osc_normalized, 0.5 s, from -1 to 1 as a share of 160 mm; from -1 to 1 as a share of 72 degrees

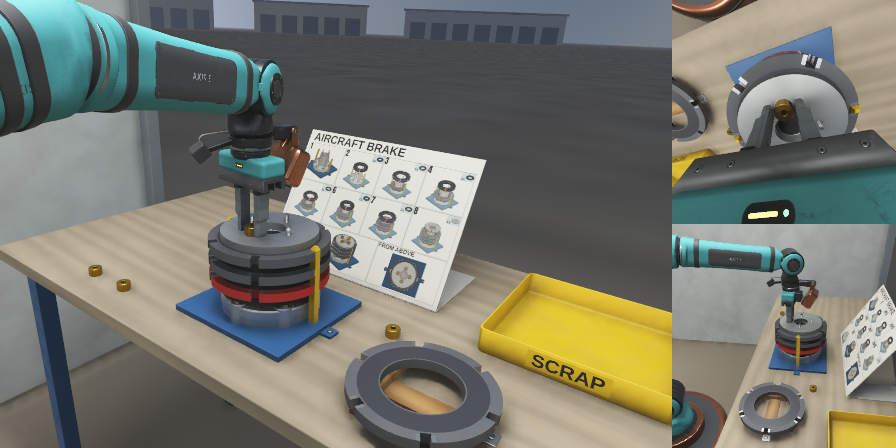R 608 -44 174, 0 0 -100, 49 87 0, 31. Camera -147 -336 482, 92 18 -35, 21 -98 4

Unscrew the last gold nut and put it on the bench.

[-0.003, 0.003, -0.001, 0.002, 0.000, -0.807, 0.43]
